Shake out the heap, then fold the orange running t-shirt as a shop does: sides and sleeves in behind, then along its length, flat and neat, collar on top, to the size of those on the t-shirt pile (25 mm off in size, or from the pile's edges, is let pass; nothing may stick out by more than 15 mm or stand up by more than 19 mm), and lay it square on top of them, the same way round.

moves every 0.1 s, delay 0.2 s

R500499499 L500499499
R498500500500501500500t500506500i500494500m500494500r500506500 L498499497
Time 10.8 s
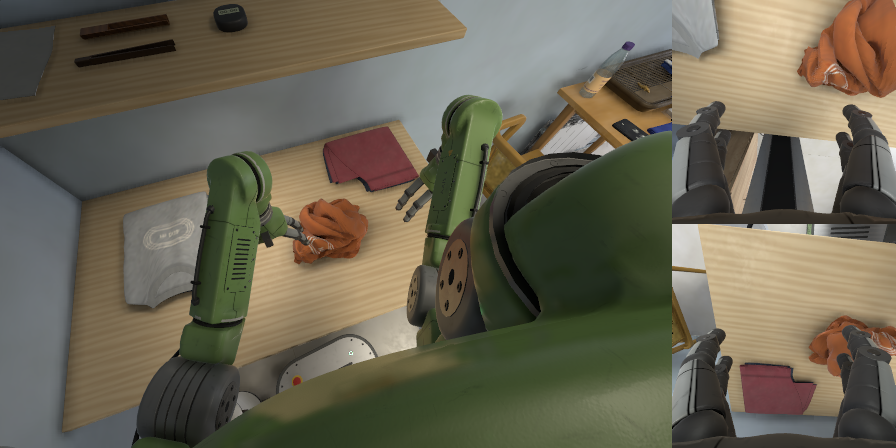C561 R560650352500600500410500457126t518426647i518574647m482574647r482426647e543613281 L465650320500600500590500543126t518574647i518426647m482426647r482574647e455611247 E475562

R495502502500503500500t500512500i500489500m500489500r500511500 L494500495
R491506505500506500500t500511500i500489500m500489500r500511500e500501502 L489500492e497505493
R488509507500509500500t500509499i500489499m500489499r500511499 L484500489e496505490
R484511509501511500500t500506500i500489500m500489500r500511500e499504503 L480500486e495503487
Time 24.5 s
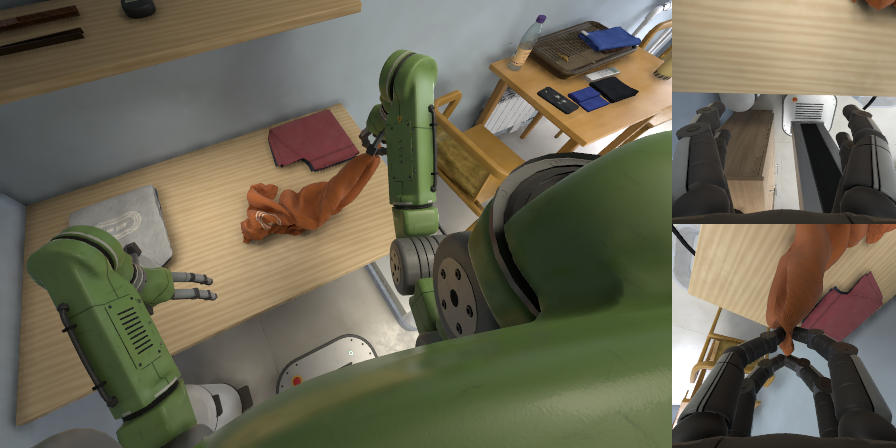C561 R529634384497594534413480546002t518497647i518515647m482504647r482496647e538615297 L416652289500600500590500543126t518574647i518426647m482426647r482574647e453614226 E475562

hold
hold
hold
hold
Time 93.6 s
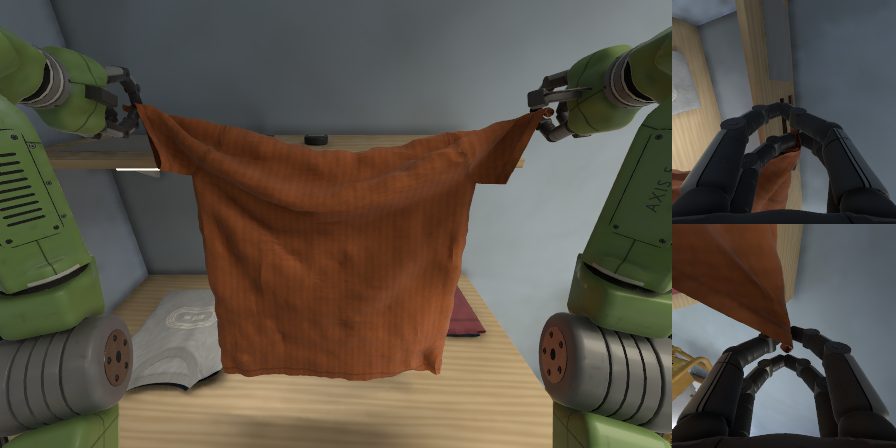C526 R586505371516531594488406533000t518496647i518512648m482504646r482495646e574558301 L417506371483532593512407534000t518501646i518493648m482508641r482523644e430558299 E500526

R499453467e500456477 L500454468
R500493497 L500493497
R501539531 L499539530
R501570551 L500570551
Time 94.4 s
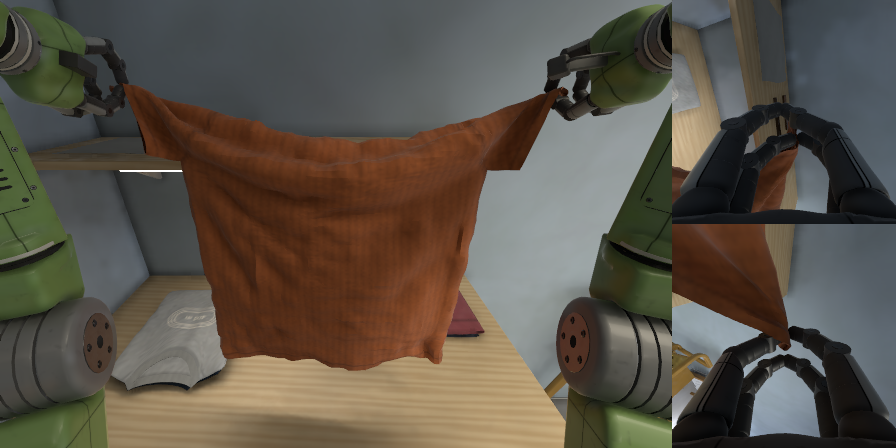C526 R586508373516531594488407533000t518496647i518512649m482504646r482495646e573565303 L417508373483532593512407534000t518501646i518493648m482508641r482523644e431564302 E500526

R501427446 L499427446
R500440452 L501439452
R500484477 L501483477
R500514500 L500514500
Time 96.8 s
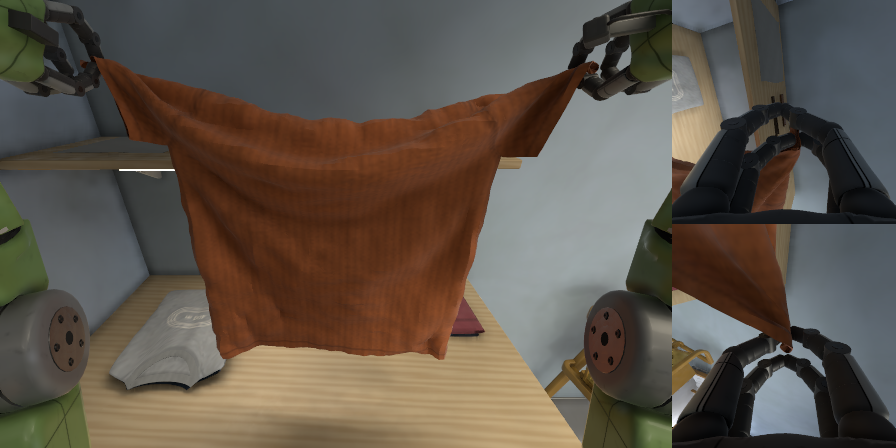C526 R586493360516531594488406533000t518496647i518512649m482504646r482495646e575550296 L417494359483531594512406533000t518501646i518493648m482508641r482523644e429550296 E500526

hold
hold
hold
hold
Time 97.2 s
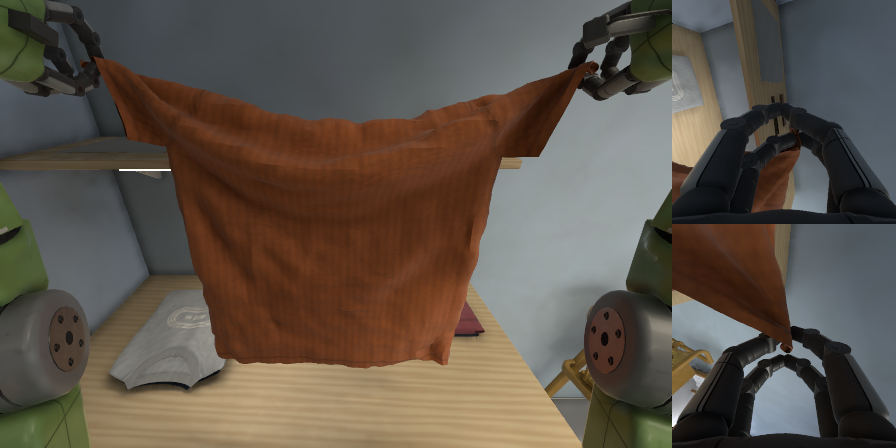C526 R586493360516531594488406533000t518496647i518512649m482504646r482495646e575550296 L417494359483531594512406533000t518501646i518493648m482508641r482523644e429550296 E500526

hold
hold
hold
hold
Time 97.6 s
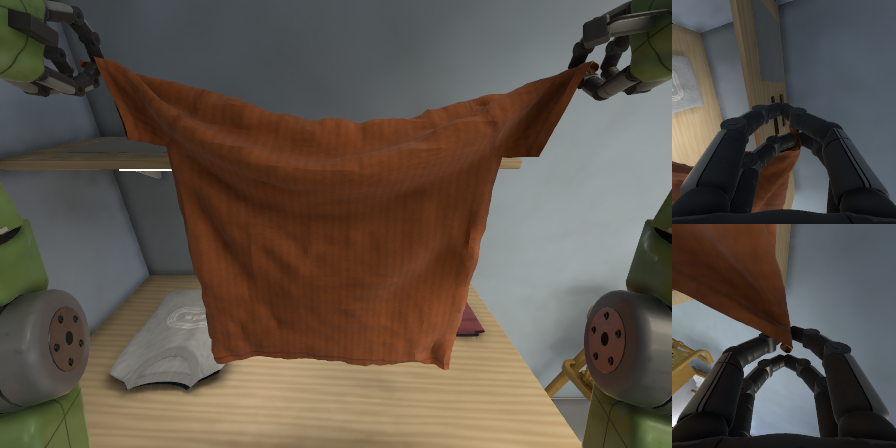C526 R586493360516531594488406533000t518496647i518512649m482504646r482495646e575550296 L417494359483531594512406533000t518501646i518493648m482508641r482523644e429550296 E500526

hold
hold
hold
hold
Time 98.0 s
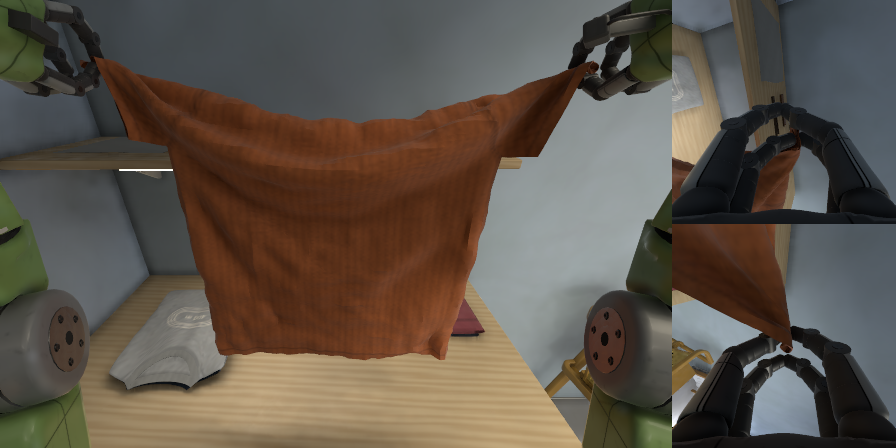C526 R586493360516531594488406533000t518496647i518512649m482504646r482495646e575550296 L417494359483531594512406533000t518501646i518493648m482508641r482523644e429550296 E500526

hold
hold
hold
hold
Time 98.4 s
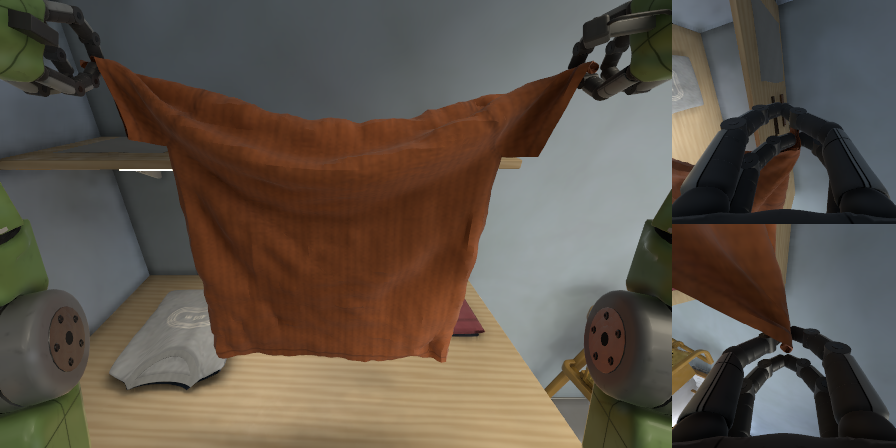C526 R586493360516531594488406533000t518496647i518512649m482504646r482495646e575550296 L417494359483531594512406533000t518501646i518493648m482508641r482523644e429550296 E500526

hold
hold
B496500500
B486500500
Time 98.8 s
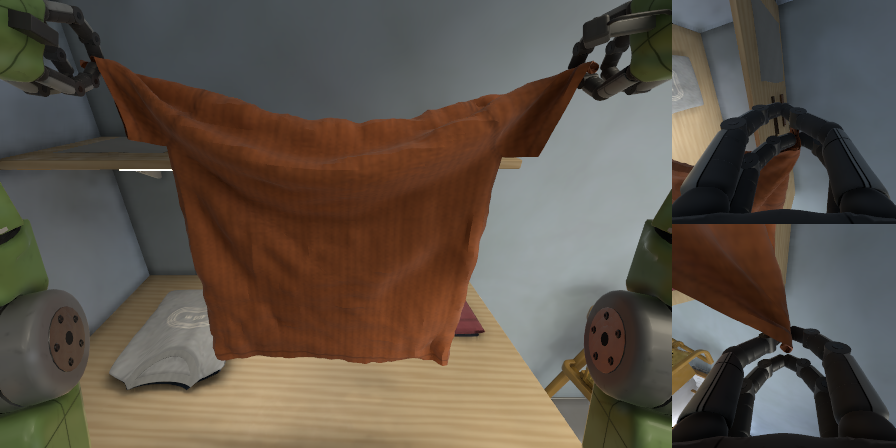C526 R586493360516531594488406533000t518496647i518512649m482504646r482495646e575550296 L417494359483531594512406533000t518501646i518493648m482508641r482523644e429550296 E500526

B473500500
B460500499
B449500499
B441500499
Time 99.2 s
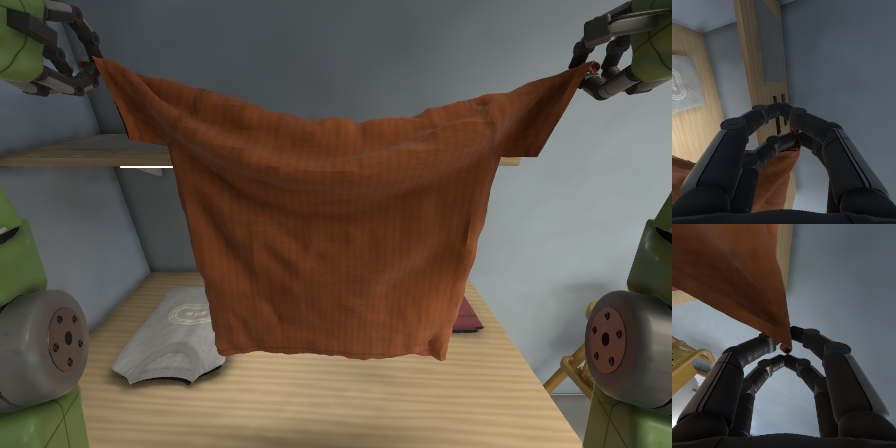C526 R586494359516531594488407533000t518496647i518512649m482504646r482495646e575550291 L417494359483532593512407534000t518501646i518493648m482508641r482523644e429550290 E500526

B437500499
L500500501 B437500499
B439500499
B445500499
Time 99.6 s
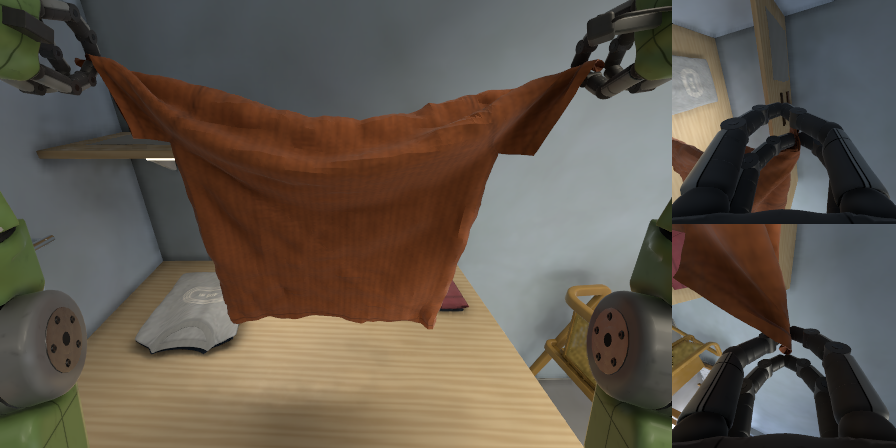C525 R586493359516530594488406532000t518496647i518512649m482504646r482495646e575550293 L417493359483531594512406533000t518501646i518493648m482508641r482523644e429550293 E500526

B454500499
B466500499
B479500500
B491500500
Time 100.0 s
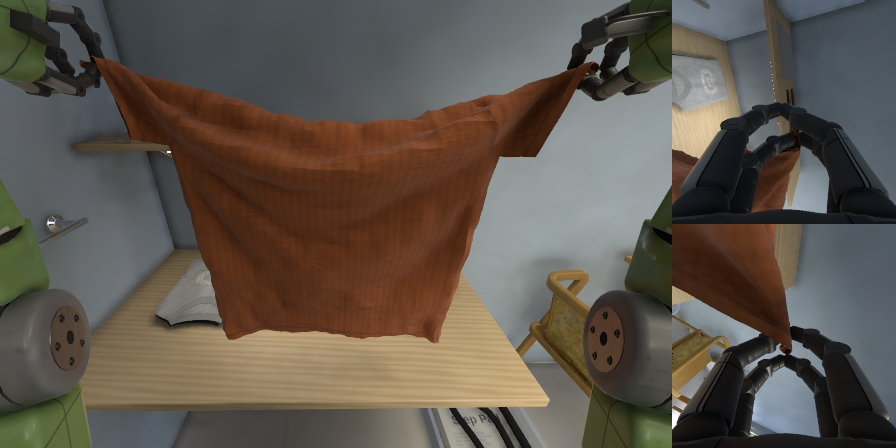C525 R586493360516530594487406532000t518496647i518512649m482504646r482495646e574551297 L417493360483531594512406533000t518501646i518493648m482508641r482523644e429551297 E500526

hold
hold
hold
hold
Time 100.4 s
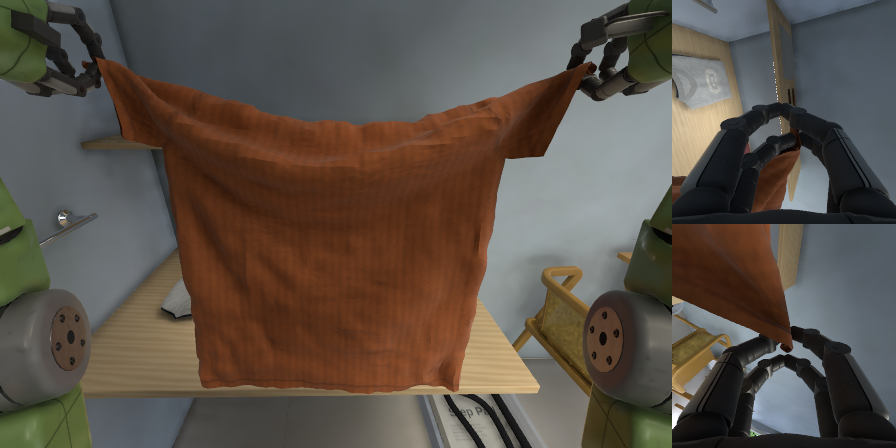C526 R586493360516531594487406533000t518496647i518512649m482504646r482495646e574551297 L417494360483531593512406533000t518501646i518493648m482508641r482523644e429551297 E500526

hold
hold
hold
hold
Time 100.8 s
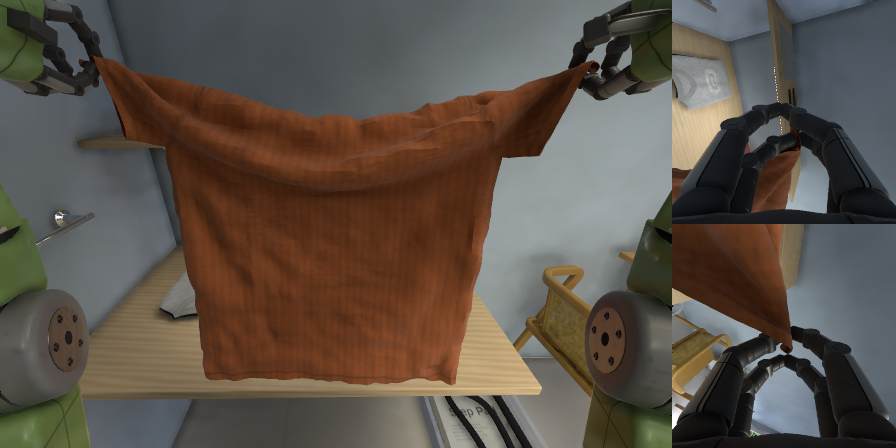C526 R586493359516530594488406533000t518496647i518512649m482504646r482495646e575550297 L417493359483531594512406533000t518501646i518493648m482508641r482523644e429550296 E500526

hold
hold
hold
hold
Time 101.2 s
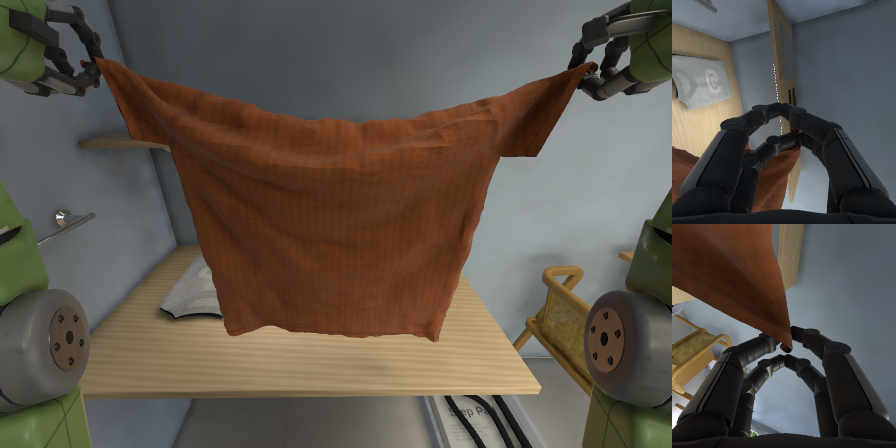C526 R586493360516531594488406533000t518496647i518512649m482504646r482495646e574550296 L417494359483531593512407533000t518501646i518493648m482508641r482523644e429550296 E500526

hold
R500503497 L500503496
R500507495 L500507493
R501512491 L500512489
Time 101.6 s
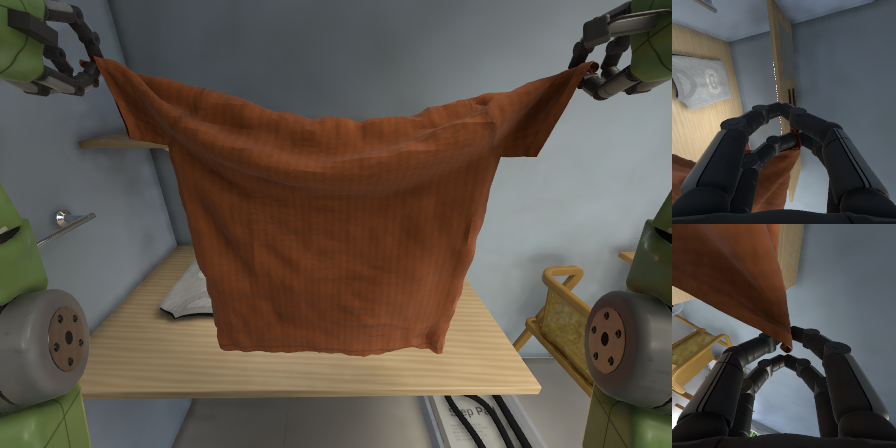C526 R586493359516531594488406533000t518496647i518512649m482504646r482495646e575551296 L417494359483531594512406533000t518501646i518493648m482508641r482523644e429551296 E500526

R501516488 L500515486
R501520487499500501500 L499519484
R500523487 L499522483499499500500
R500524488499499500500 L499524485
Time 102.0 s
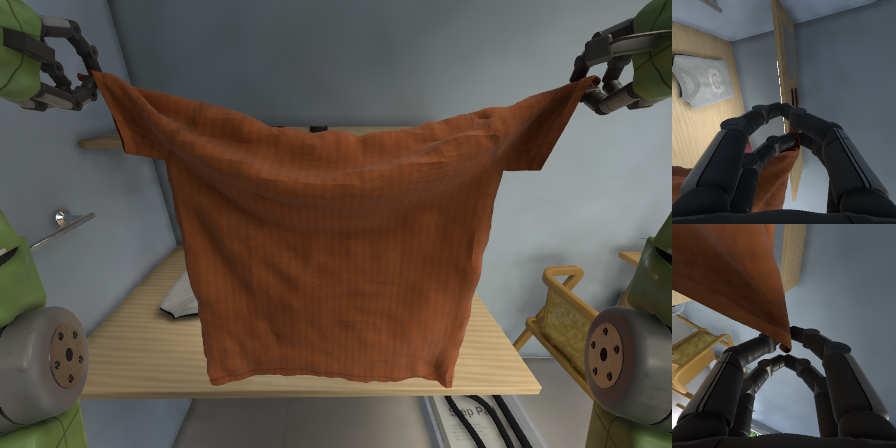C526 R586499356516530594488406533000t518496647i518512649m482504646r482495646e576558294 L417499355483531594512406533000t518501646i518493648m482508641r482523644e428558293 E500526

R501525490 L500524487
R501525492 L500524490499500499500
R500525494498500501500 L500525492
R500525496 L499525495498500499500
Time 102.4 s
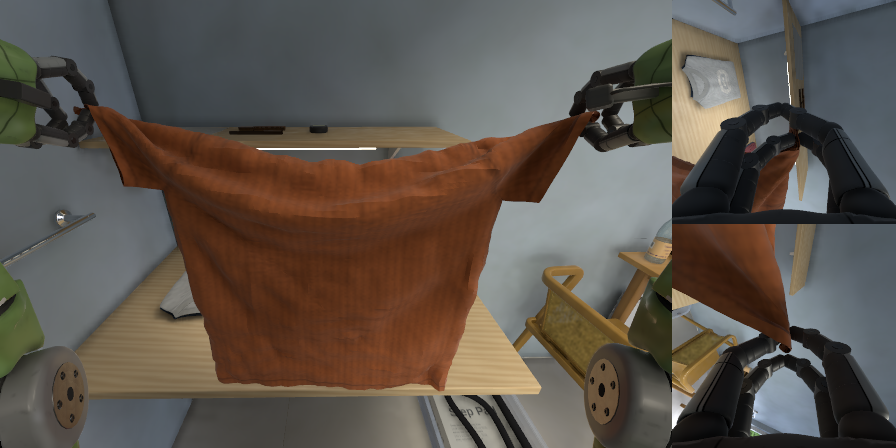C526 R586510352515531594487406533000t518496647i518512649m482504646r482495646e577568292 L417510349482531593512407533000t518501646i518493648m482508641r482523644e427568290 E500526

R500525498497500501500 L499526497497499499500
R500526499496500501500 L500526499496499500500
R501527500496499501500 L500527501496500499500
R501528501496499501500 L500527502496500499500
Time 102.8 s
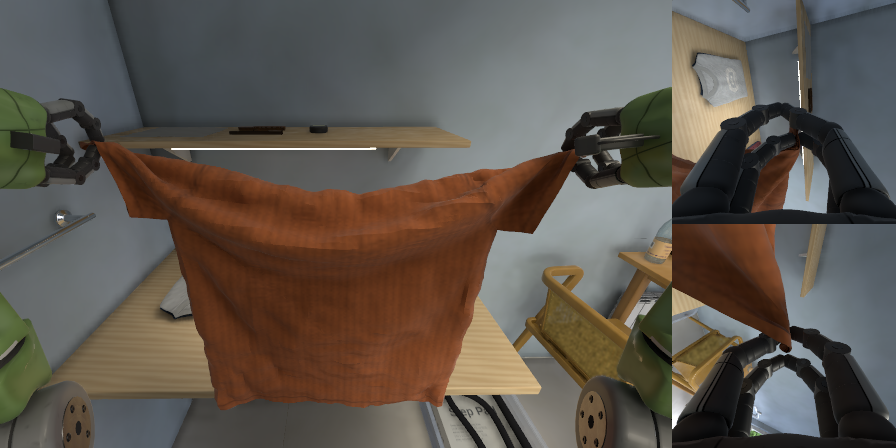C526 R586521351515534593488407536000t518496647i518512649m482504646r482495646e576577290 L416521348482534592510407536000t518501646i518493648m482508641r482523644e429577288 E500526

R500528502495500501500 L500528502495500499500
R500528503495500501500 L500528502495500499500
R500528503495500500500 L499528503495500499500
R500527503496500500500 L499527504495500499500
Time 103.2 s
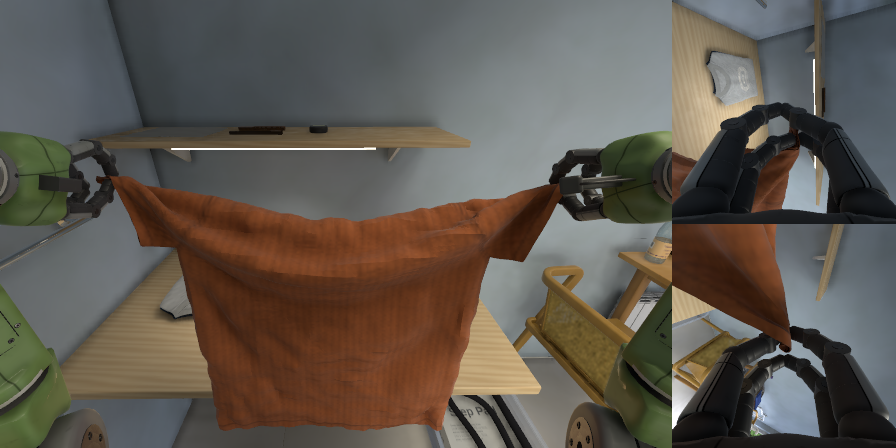C526 R586533352514540591489410542000t518496647i518512649m482504646r482495646e574586289 L416533349482540590510410542000t518501646i518493648m482508641r482523644e430586286 E500526

R500526504496500501500 L500526504496500499500
R500525505495500501500 L500526504496500499500
R500524505495500501500e496506498 L500525505495500499500e502515503
R500522505495500501500 L499522505495500499500
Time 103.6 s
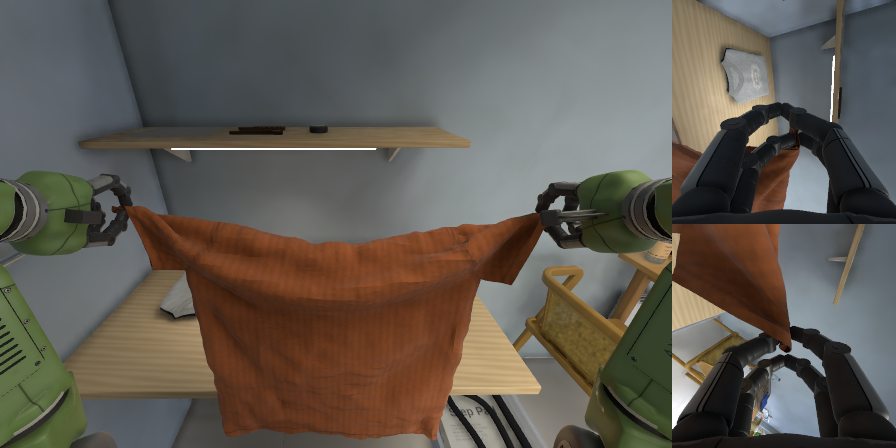C526 R586545354514545588490412547000t518496647i518512649m482504646r482495646e572593288 L416545351483545587509412547000t518501646i518493648m482508641r482523644e432593285 E500526

R500521506495500501500 L500520506494500499500
R500519508494500501500 L500519507493500498500
R500519509492500501500 L500519509493500498500
R500518511492500502500 L500518512493500499500
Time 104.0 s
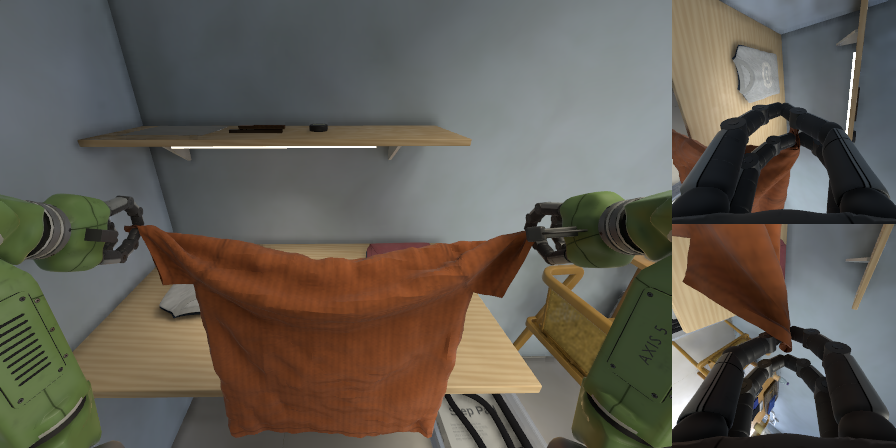C526 R586554357513552584491416554000t518496647i518512649m482504646r482495646e571596287 L416554354484553583507416554000t518501646i518493648m482508641r482523644e434596285 E500526

R499518513492500502500 L499518514492500499500
R500518516493500501500 L500517516492500498500
R500517518493500501500 L500517517493500498500
R500516519493500501500 L499517519493500499500
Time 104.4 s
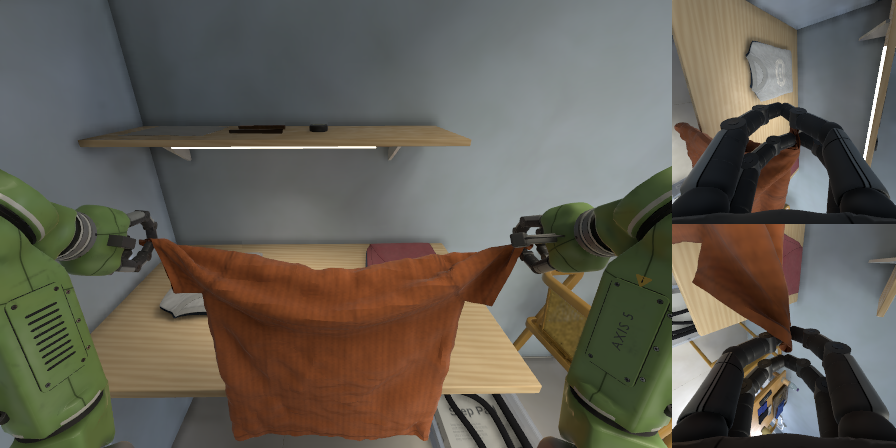C526 R586562362512562577492423563000t518496647i518512649m482504646r482495646e569595289 L416562359485562577506423563000t518501646i518493648m482508641r482523644e435595287 E500526

R500515520493500501500 L499516520493500499500
R500515522493500501500 L500515522493500498500
R500515524493501502500 L500514524493500498500
R500514525493501502500 L500513525493500499500
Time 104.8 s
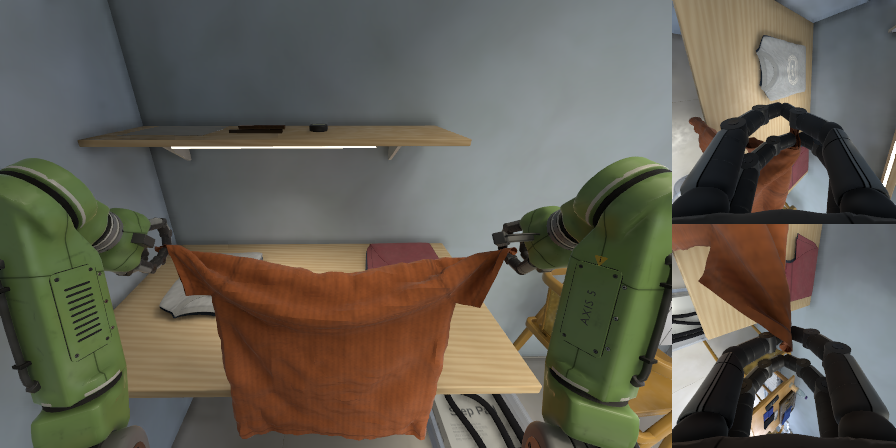C526 R586570371511570570493430571000t518496647i518512648m482504646r482495646e568594294 L416570368486571570504430572000t518501646i518493648m482508641r482523644e436594292 E500526

R499513526493500501500 L500513526493500499500
R500512527493500501500 L500513527493500499500
R499511528493500501500 L499511528493500499500
R500509526494500501500 L499509526494500498500
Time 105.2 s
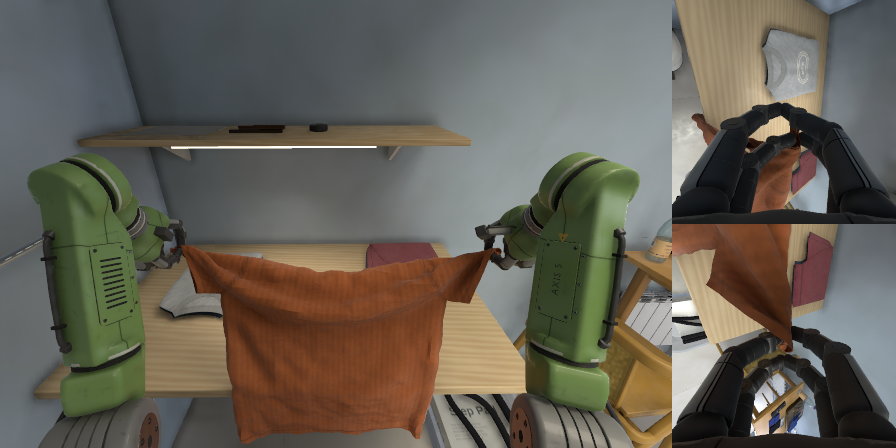C526 R586577382510578562495439579000t518496647i518511648m482504646r482495646e568590302 L416577379488578561503439579000t518501646i518493648m482508641r482523644e436590300 E500526

R500507523495500501500 L499507523495500499500
R500505517496500501500e499487511 L500505517497500499500
R499503511 L501502511498500499500
R500500504499500500500 L500500504
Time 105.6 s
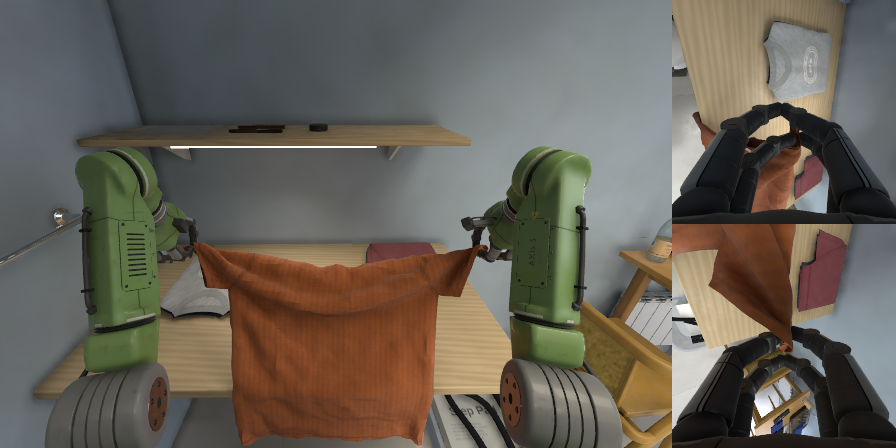C526 R586581393509584554496447584000t518496647i518511648m482504646r482495646e568584308 L416581390490584553502447585000t518501646i518493648m482508641r482523644e435585306 E500526

hold
hold
R500499498501500500500
hold
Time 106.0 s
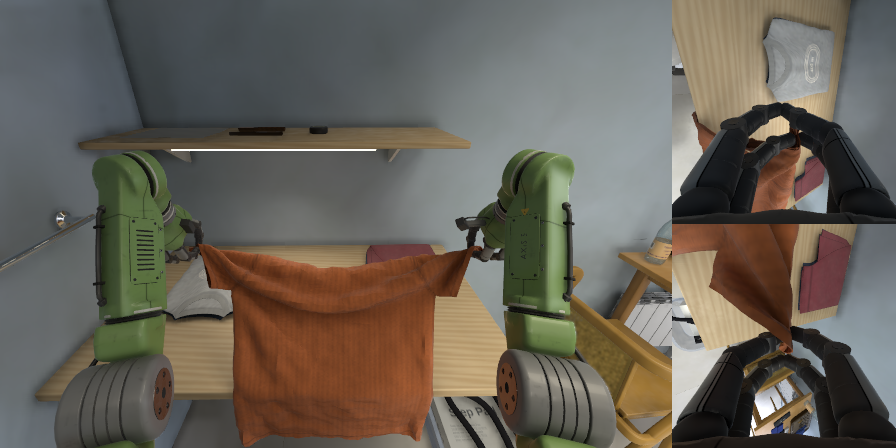C526 R585584395508585552496448585000t518496647i518511648m482504646r482495646e567584309 L416584392490585552501448585000t518501646i518493648m482508641r482523644e435586308 E500526

hold
hold
hold
R500499498 L500499497
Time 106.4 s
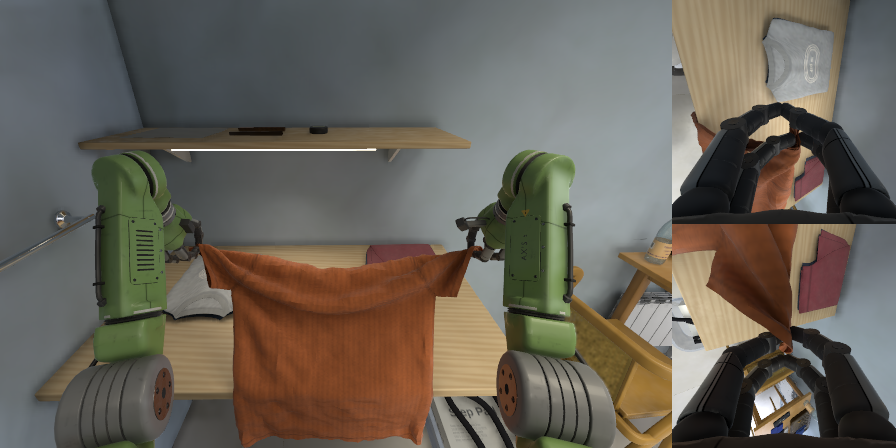C526 R585584395508585553496448585000t518496647i518511648m482504646r482495646e567585309 L416584392490585552501448585000t518501646i518493648m482508641r482523644e435586308 E500526

R500498496 L500498496
L499498496
hold
R500499498 L500499498
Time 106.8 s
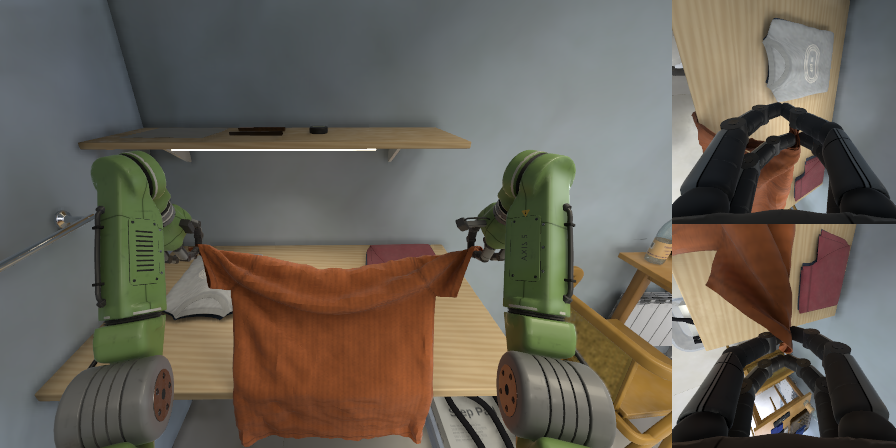C526 R585583395508585553496448585000t518496647i518511648m482504646r482495646e567585308 L416583392490585552502448585000t518501646i518493648m482508641r482523644e435586307 E500526

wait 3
E500510
E500534
E500561
E500576
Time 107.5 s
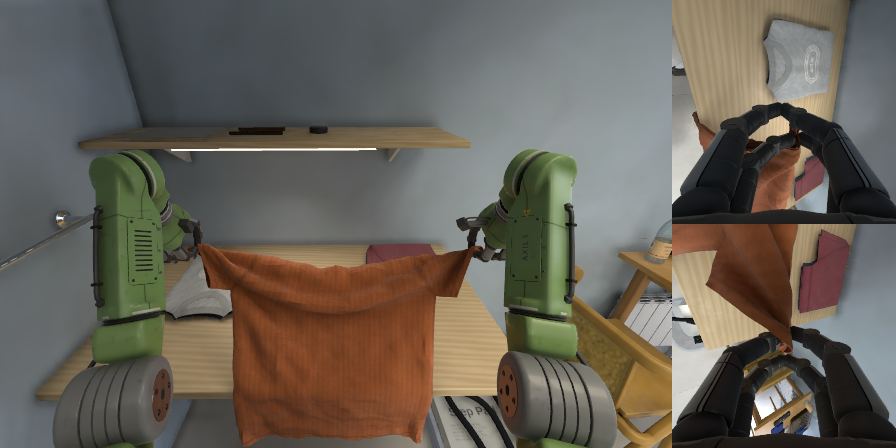C527 R585583395508585553496448585000t518496647i518511648m482504646r482495646e567585309 L416583392490585552502448585000t518501646i518493648m482508641r482523644e435586307 E500527

E500568
E500544
hold
hold
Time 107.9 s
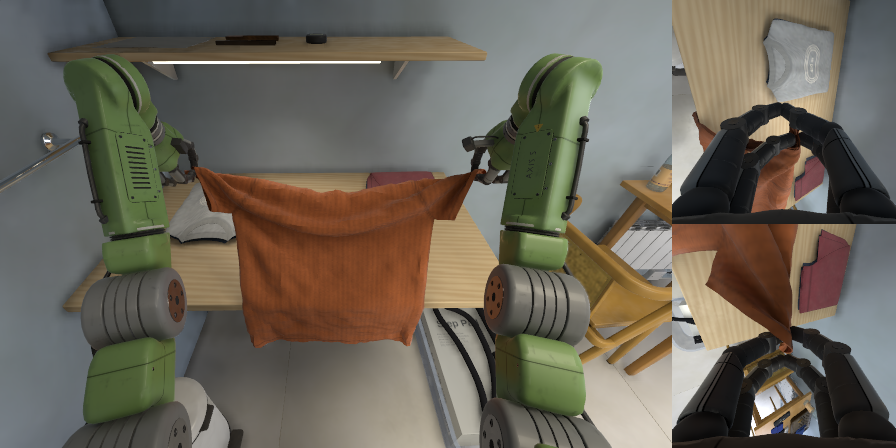C543 R586578397508585553496448585000t518496647i518511648m482504646r482495646e568580311 L416578394490585552502448585000t518501646i518493648m482508641r482523644e435581310 E500543

hold
hold
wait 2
B501500500
B507500500
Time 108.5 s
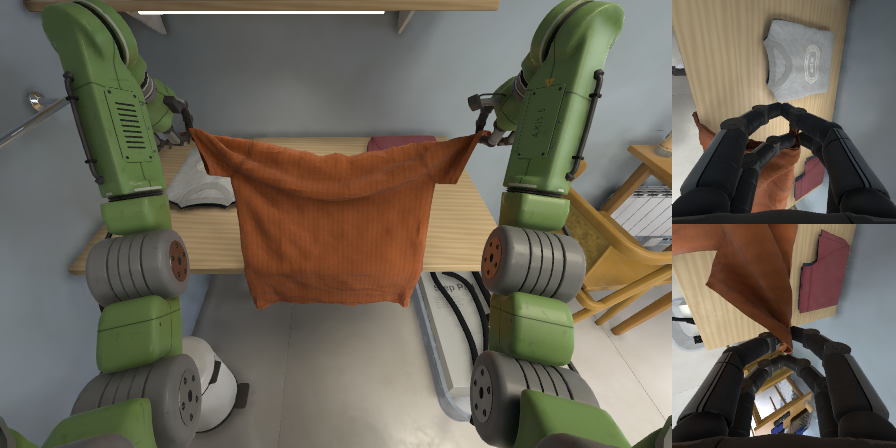C546 R586577398508585553496448585000t518496647i518511648m482504646r482495646e568579312 L416577395490585552502448585000t518501646i518493648m482508641r482523644e435580310 E500546

B516500500
B525500501
B533500501
B540500501
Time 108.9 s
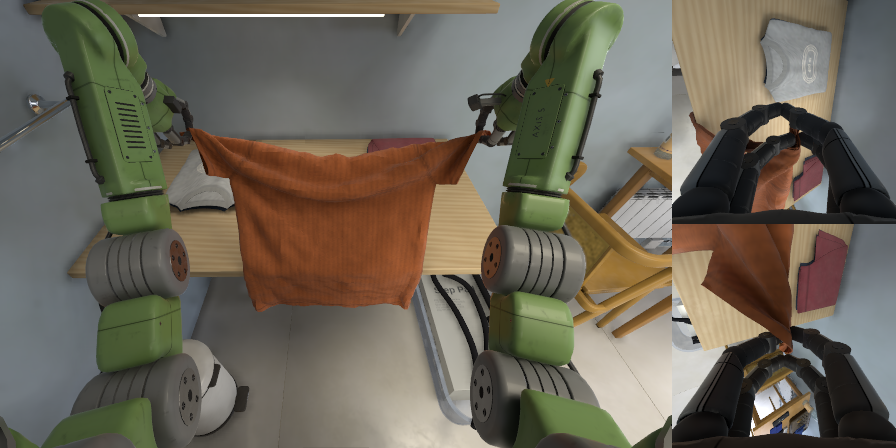C545 R586577398508584553496447585000t518496647i518511648m482504646r482495646e568579314 L416577396490584553502447585000t518501646i518493648m482508641r482523644e435580313 E500546

B546500501
B549500502
B550500502
B549500501
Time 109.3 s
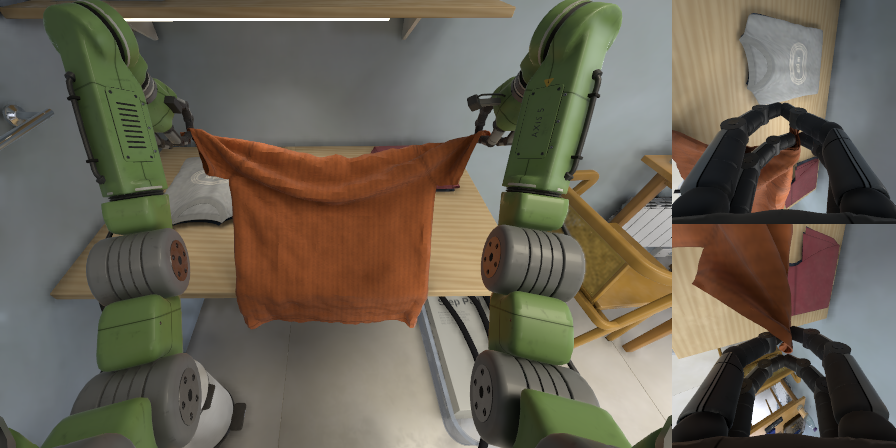C546 R586577398508585553496448585000t518496647i518511648m482504646r482495646e567579312 L416577395490585552502448585000t518501646i518493648m482508641r482523644e435580311 E500546

B547500501
B544500501
B539500502
B531500501
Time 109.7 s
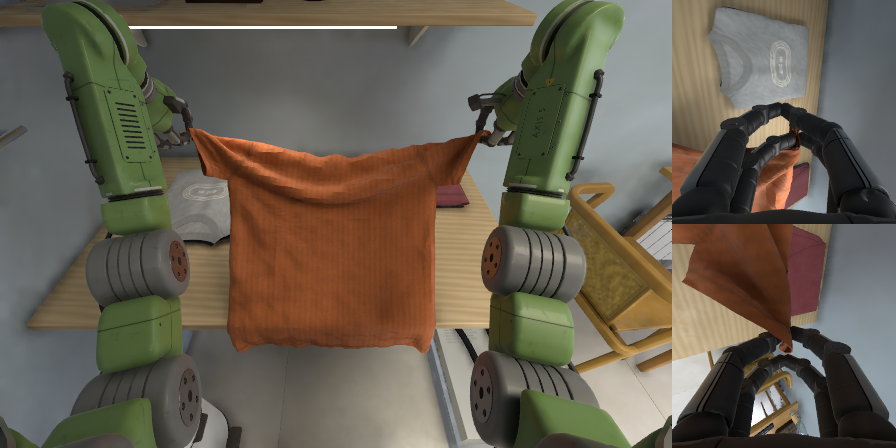C546 R586577397508585552496448585000t518496647i518511648m482504646r482495646e568579311 L416577395490585552502448585000t518501646i518493648m482508641r482523644e435580310 E500546

B522500501
B513500500
hold
hold
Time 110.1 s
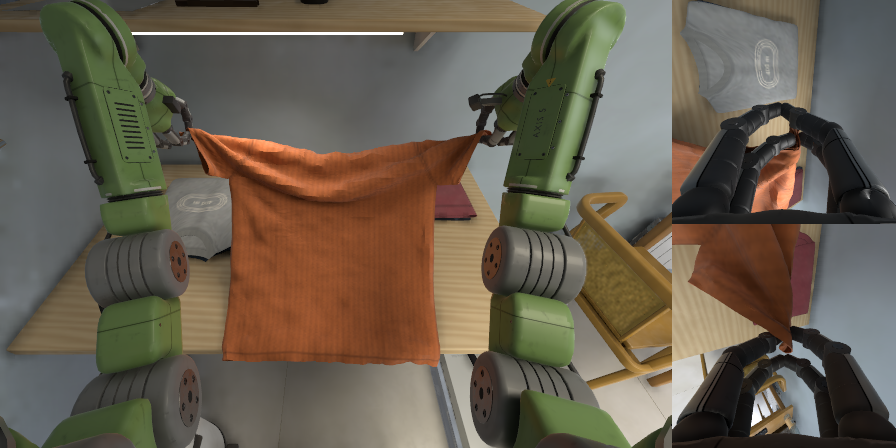C546 R586578397508585552496448585000t518496647i518511648m482504646r482495646e568579310 L416578394490585552502448585000t518501646i518493648m482508641r482523644e435580309 E500546

hold
hold
hold
hold
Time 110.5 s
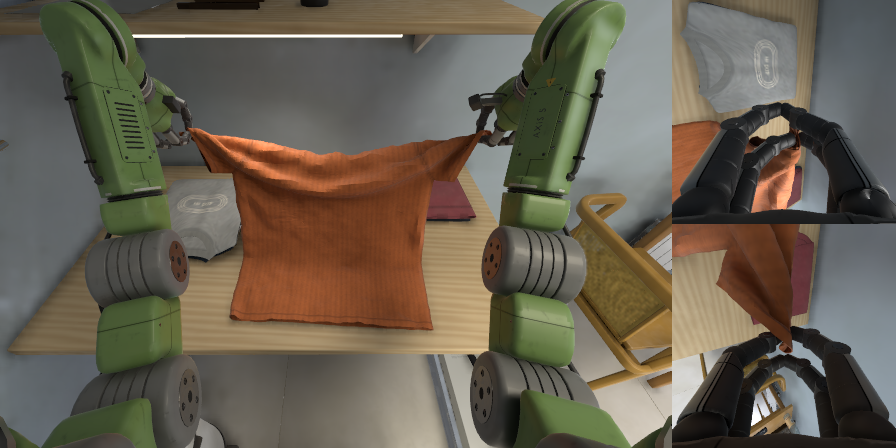C546 R586577398508585553496447585000t518496647i518511648m482504646r482495646e568579312 L416577395490585552502447585000t518501646i518493648m482508641r482523644e435580311 E500546

hold
L500498497
hold
hold
